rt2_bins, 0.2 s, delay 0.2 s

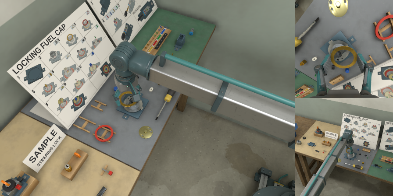R 809 -386 64, 0 0 -100, 90 44 0, 72. Base. Camera 748 157 828, -2 -58 -81, -100 2 1

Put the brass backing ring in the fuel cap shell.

0 128 128 125 128 128 128 91 128 128 128
